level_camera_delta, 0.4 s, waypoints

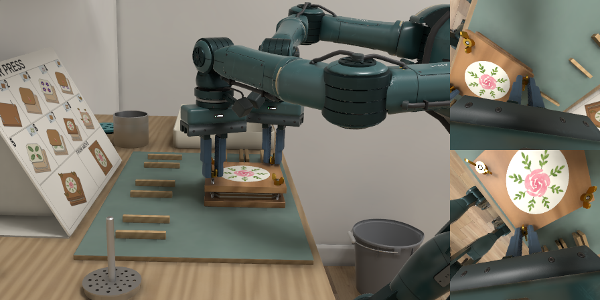R 105 325 1097, 0 100 0, -95 0 31, 13. L -15 316 976, 0 100 0, -92 0 -39, 13. Base. Camera 392, 1 27 96, 100 -2 0

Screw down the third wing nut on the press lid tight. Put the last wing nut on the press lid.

R499499499500579500487 L500504502500551500487 B500500500
